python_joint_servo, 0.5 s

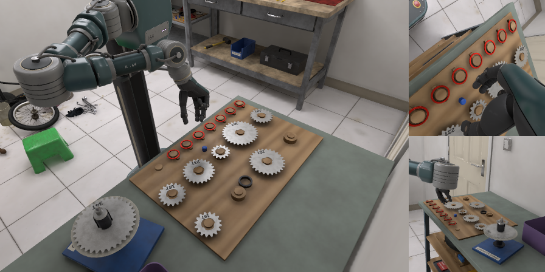R joints 84 68 -92 136 70 -71 -26, 398 -183 117, 32 -45 -84, 7 89 -45, 57, tips 15 11 124, 23 83 125, 6 83 125, -10 40 66, -22 39 60. Torso joints 711. Base. Camera 815 -719 653, -42 61 -67, 84 55 -4
arm.servo_j([1.469, 1.188, -1.609, 2.375, 1.223, -1.234, -0.449])
arm.gripper.move(0.057)
arm.move_thumb(0.015, 0.011, 0.124)
arm.move_index(0.023, 0.083, 0.125)
arm.move_middle(0.006, 0.083, 0.125)
arm.move_ring(-0.010, 0.040, 0.066)
arm.move_little(-0.022, 0.039, 0.060)
torso.move(0.711)
base.move(0.000, 0.000, 0.000)

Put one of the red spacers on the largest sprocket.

arm.servo_j([1.342, 0.925, -1.556, 2.276, 1.109, -1.139, 0.051])
arm.move_little(-0.021, 0.039, 0.060)
